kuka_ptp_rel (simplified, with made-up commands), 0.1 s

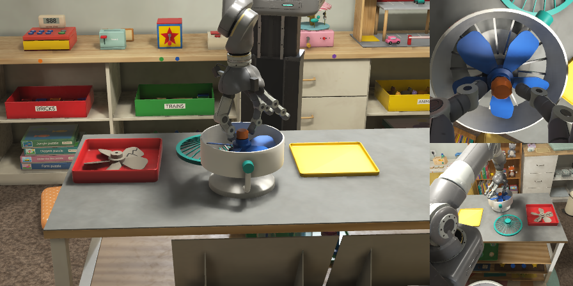R joints 2 70 17 56 -35 69 -148, 768 80 158, -4 3 -100, -79 62 5, 41, tips 0 -33 176, 30 122 159, 0 31 178, -30 125 157. Torso joints 907. Base. Camera 2265 425 747, -89 -25 -38, -27 96 -1

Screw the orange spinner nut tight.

PTP_REL {A1 0.00, A2 -0.04, A3 -0.02, A4 0.05, A5 0.04, A6 -0.03, A7 0.00}
GRIP(42.1)
